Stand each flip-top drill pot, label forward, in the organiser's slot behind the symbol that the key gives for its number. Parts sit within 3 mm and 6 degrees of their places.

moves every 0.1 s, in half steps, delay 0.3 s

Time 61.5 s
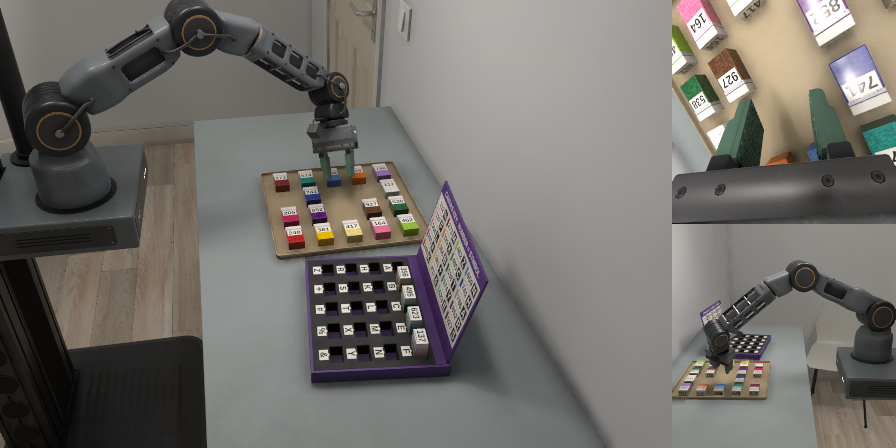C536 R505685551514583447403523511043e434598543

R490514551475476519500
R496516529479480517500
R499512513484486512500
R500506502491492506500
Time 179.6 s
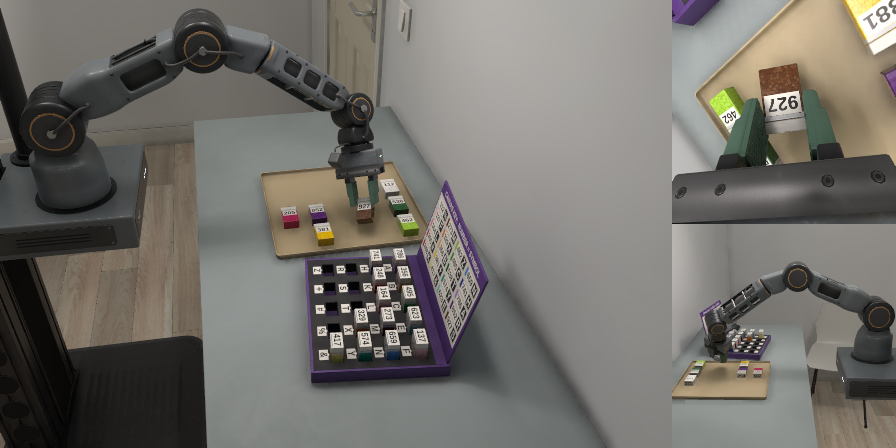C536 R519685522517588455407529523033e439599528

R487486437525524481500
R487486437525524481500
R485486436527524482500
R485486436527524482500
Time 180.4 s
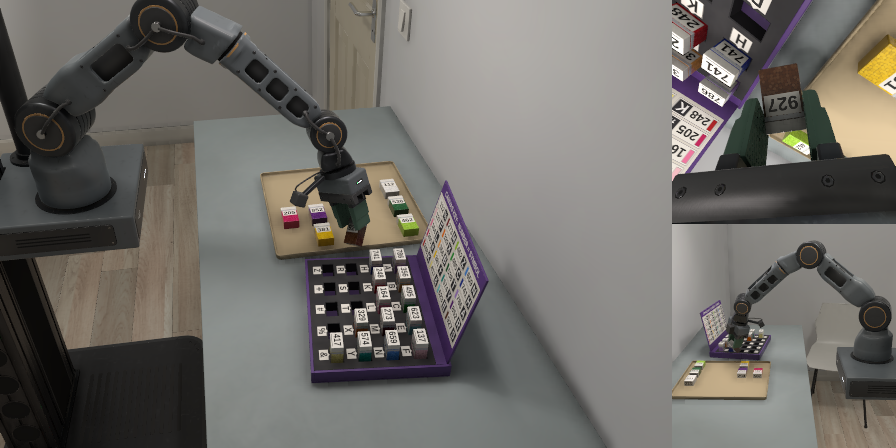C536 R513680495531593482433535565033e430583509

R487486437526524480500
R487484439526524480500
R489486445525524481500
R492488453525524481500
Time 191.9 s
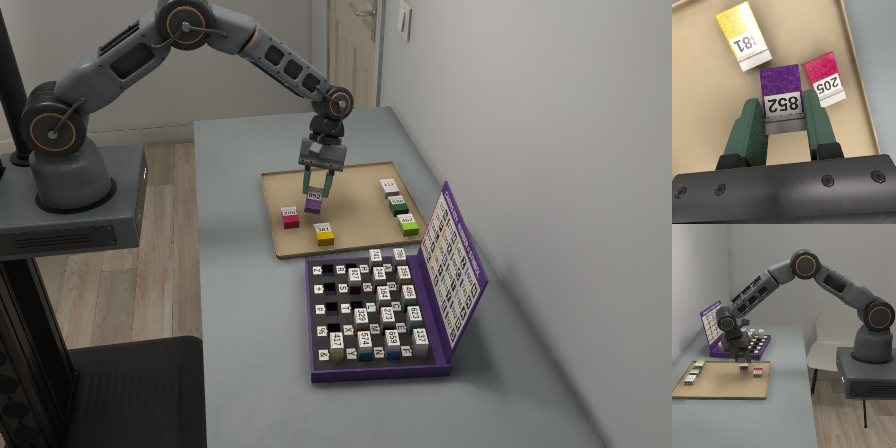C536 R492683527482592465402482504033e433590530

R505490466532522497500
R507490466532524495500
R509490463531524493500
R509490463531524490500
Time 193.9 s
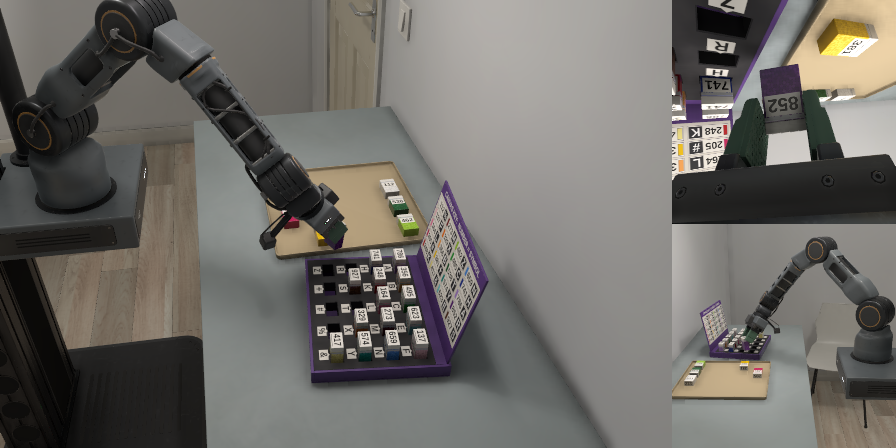C536 R503678488545580540438495579033e423581492

R510506478498540490500
R512508481498540492500
R514512487499538494500
R516516490499536496500
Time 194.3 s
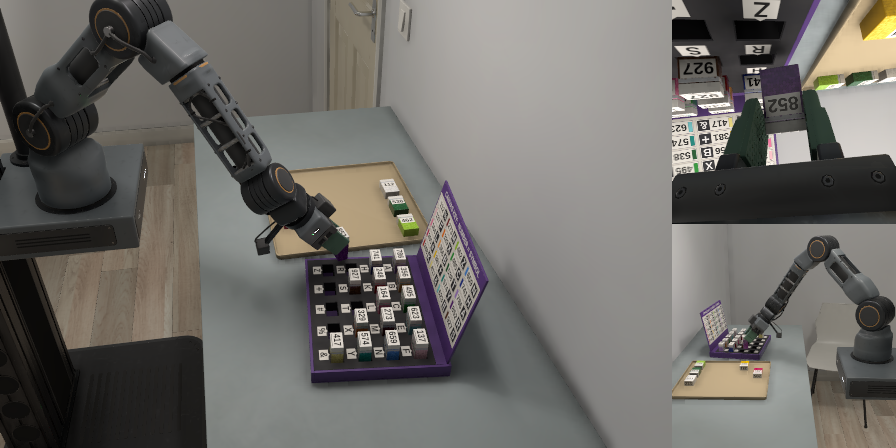C536 R505679481561575526462499593033e422580491

R511514496500526498500
R508510498500514500500
R502504500500506500500
hold
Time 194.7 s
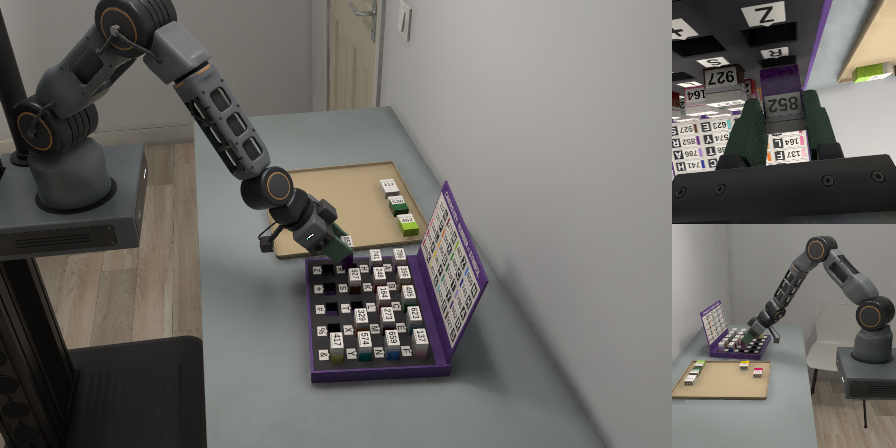C536 R508682479568573508488501599033e423580493

hold
hold
hold
hold
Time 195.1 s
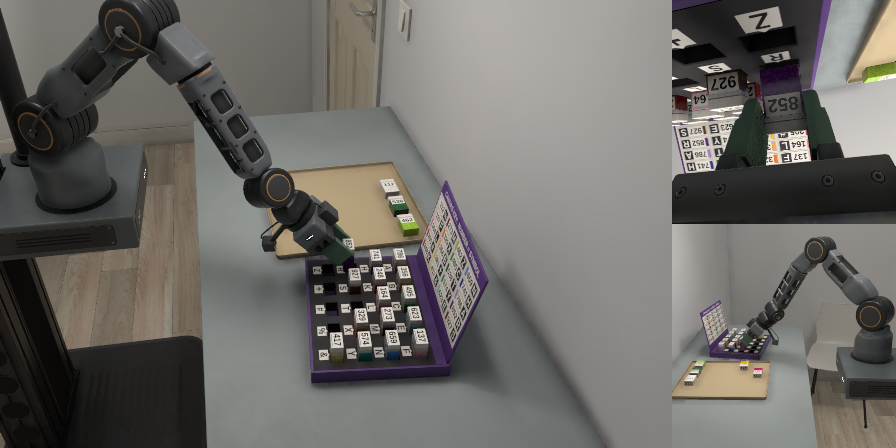C536 R508683479569573505492501600033e424581494

hold
R504500499
R508502500
R510504500
R508506500
R506506499500500498500
R502508500
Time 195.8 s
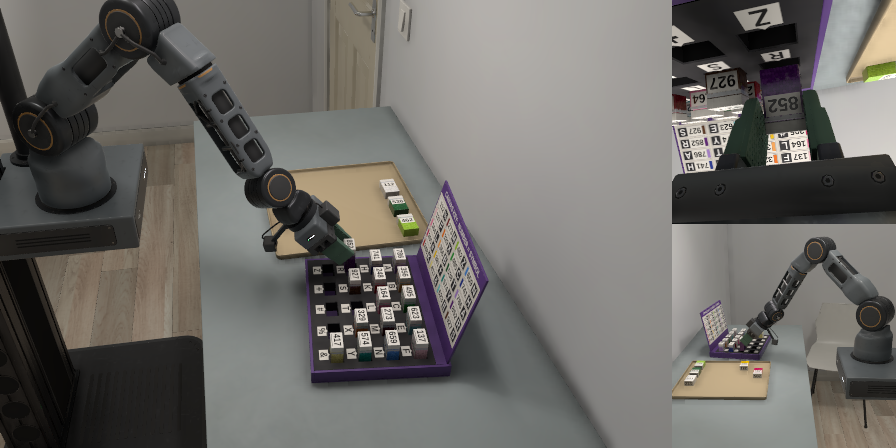C536 R509683479569573505492501600033e424581494

R500512500
R500512500
R500512500
R500512500
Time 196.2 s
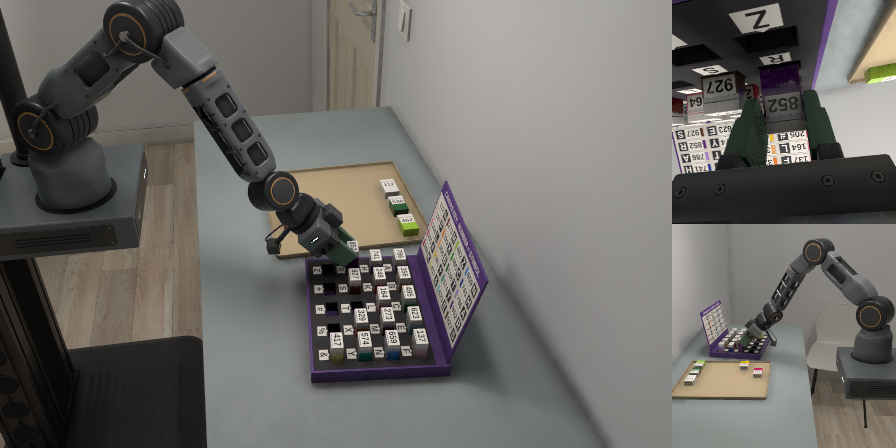C536 R510684479569572505492501600033e426582494

R500512500
R500512500
R500512500
R500512500
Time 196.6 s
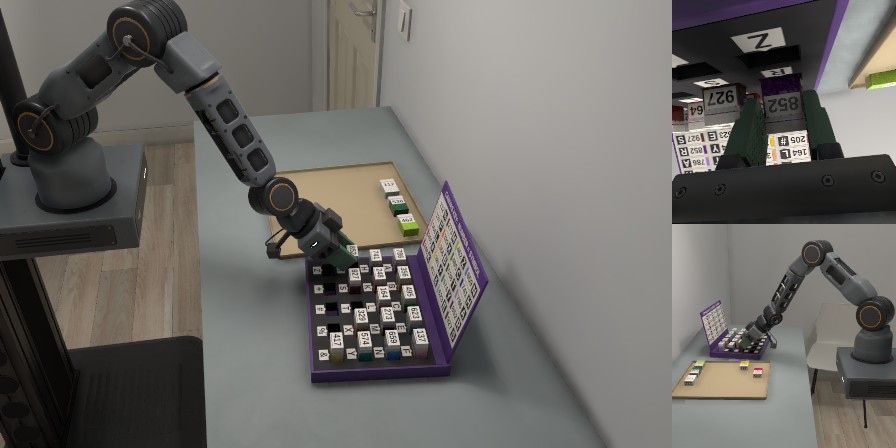C536 R510687479569572505492501600033e427584493

hold
R500502500
hold
hold
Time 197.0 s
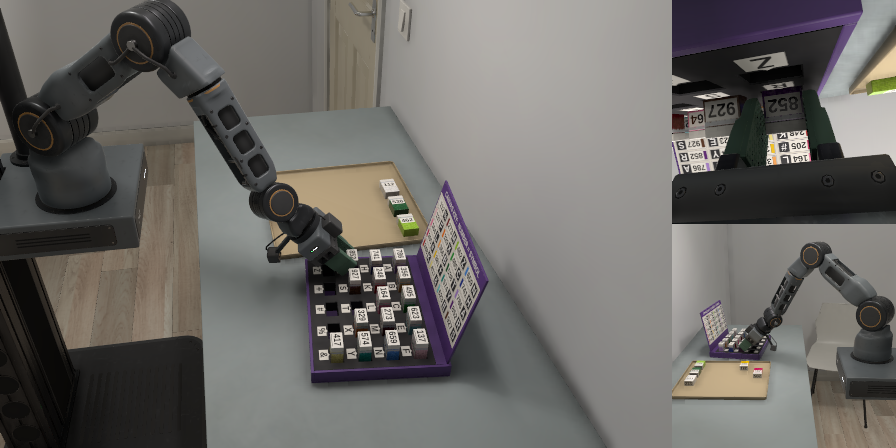C536 R510689479569572505492501600033e428586493

R500500500500500500510
hold
hold
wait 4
R496496499
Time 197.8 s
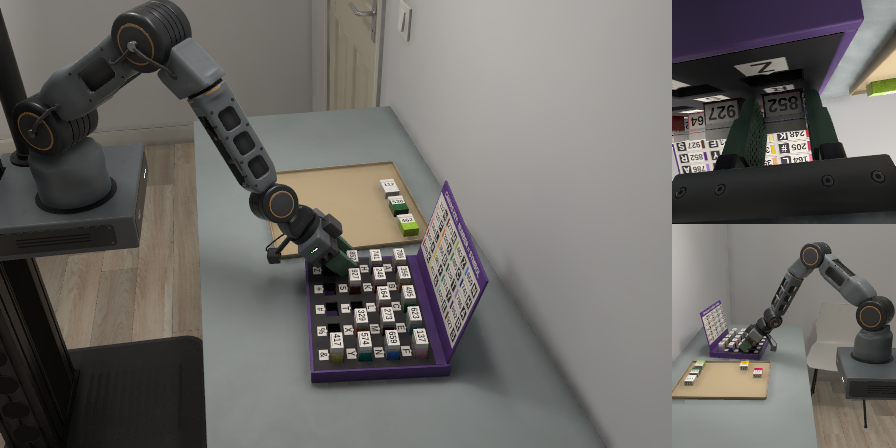C536 R510690479569572505492501600040e428586493

R490488500
R480472504502498500500
R478454511504494499500
R485440524508492498500
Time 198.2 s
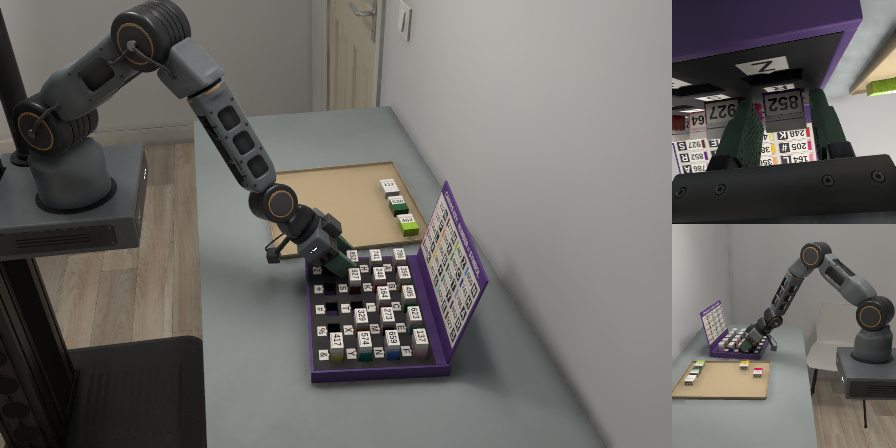C536 R509689478569572505492501600043e428586493

R500432539512488498500
R517430554514484499500
R527434562515480503500
R536446566516476509500
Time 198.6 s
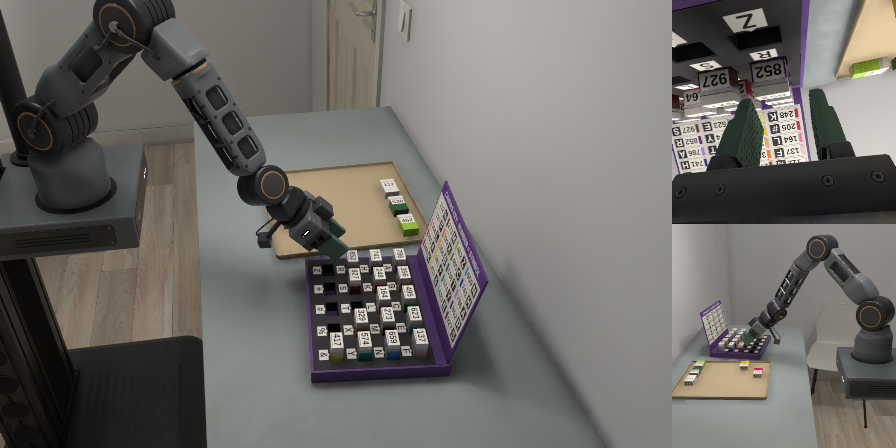C536 R506679482570571511488497599043e422579494

R543464567513476516522
R548482564506480521500
R552498561499484525500
R557516558491492526500
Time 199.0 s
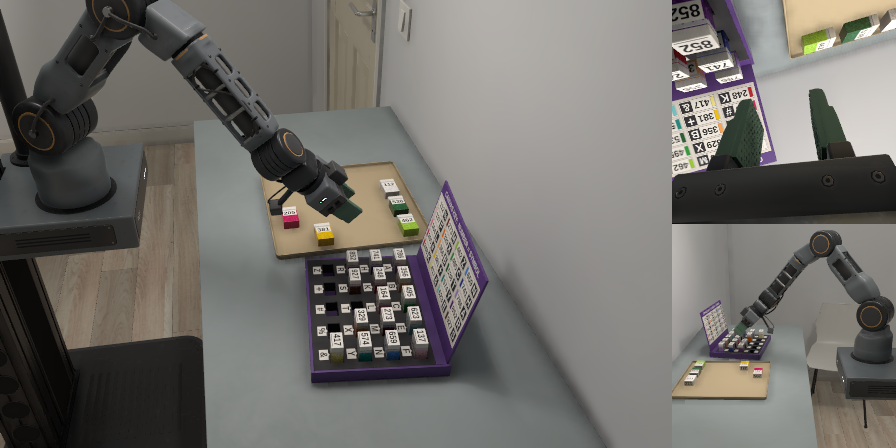C536 R512666495564571529473486595043e419575498

R563534556485500526500
R571550555480506521500
R576560551477510515500
R575570546479512508500
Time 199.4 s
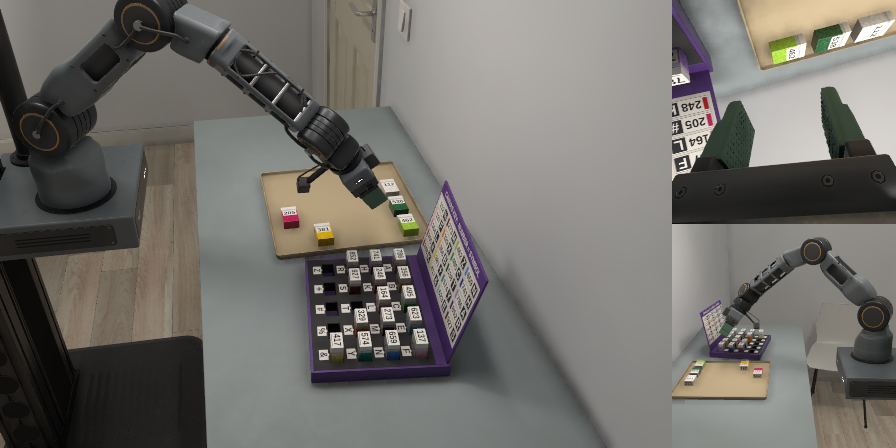C536 R523667508547582532467483593065e427581503

R565572537482512502500
R548566525487510499500
R532550516492506500500
R514530507
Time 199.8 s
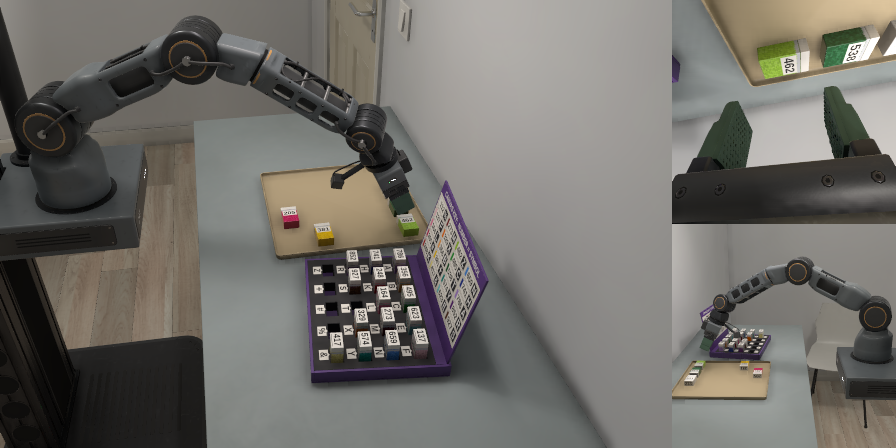C536 R539680518540590516475495597065e440598511

R504514501498502498500
R500504498500502498500
hold
hold
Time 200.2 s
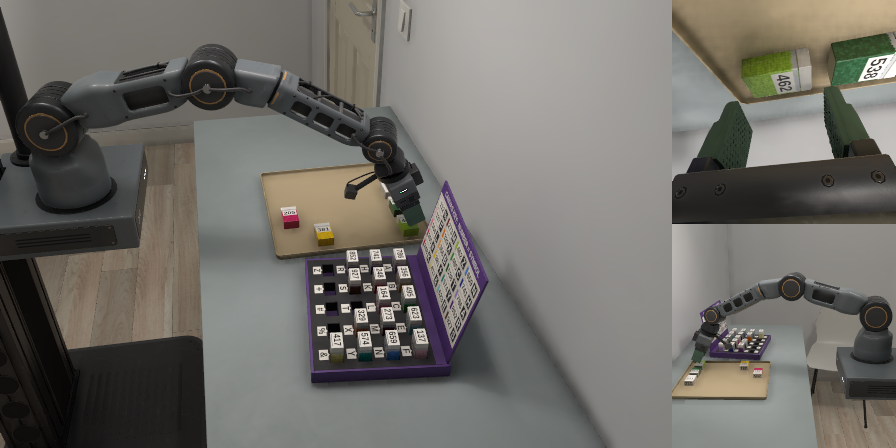C536 R545689521541591509478500598065e446612515

hold
R500516500500500498500
R500532498
R500538498500500498500
R500528498502500498487
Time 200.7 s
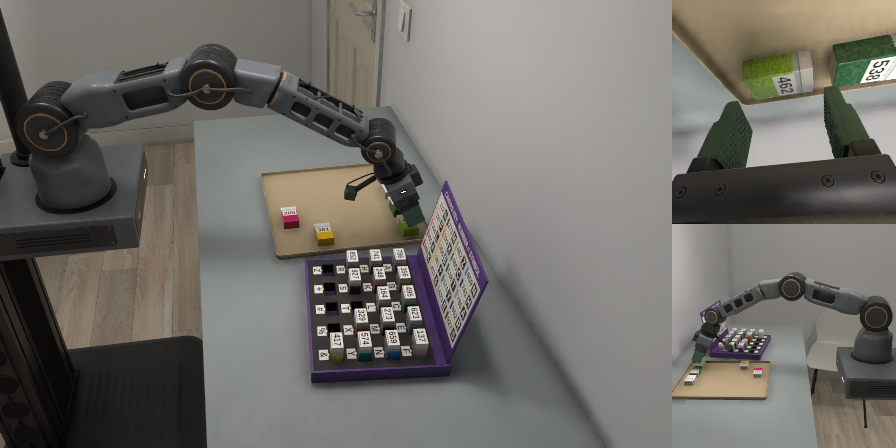C536 R544689521541591509479500598065e446612515

R500518500
R500510500500500500500
hold
hold
